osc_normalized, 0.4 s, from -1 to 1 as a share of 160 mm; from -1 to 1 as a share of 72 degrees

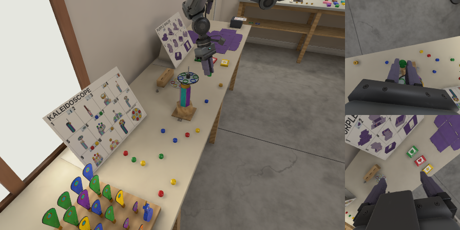R 479 -204 371, 16 -10 -98, -56 -83 -1, 94. L 287 277 259, -32 13 -94, 37 93 0, 20. Base. Camera 105 1160 778, 29 -68 -67, -92 -38 -1

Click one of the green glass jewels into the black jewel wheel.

[0.000, 0.000, 0.000, 0.000, 0.000, 0.000, -1.00, 0.238, -0.055, 0.033, 0.003, 0.001, -0.208, 1.00, 0.000, 0.000, 0.000]
